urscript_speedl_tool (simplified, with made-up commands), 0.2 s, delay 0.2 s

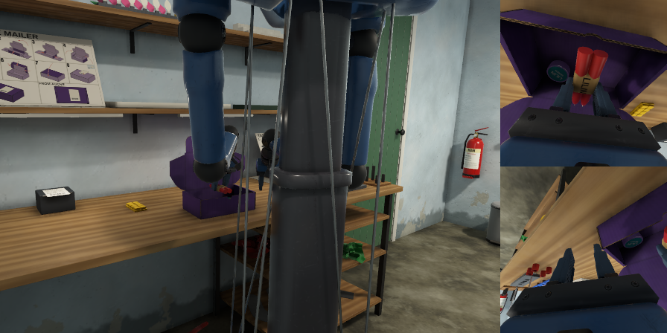R 73 316 1343, -4 88 47, -100 0 -9, 38. L -116 326 1369, -17 95 25, -83 0 -56, 37. Base. Camera 424, 0 17 98, 100 -2 0

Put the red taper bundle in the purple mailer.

right: speedl(in_tool([0.000, 0.000, 0.000, 0.00, 0.00, 0.00]), a=5)
right: rq_move(151)
left: speedl(in_tool([0.036, -0.001, 0.119, 0.00, 0.00, 0.00]), a=5)
left: rq_move(167)
set_base([0.000, 0.000, 0.00])
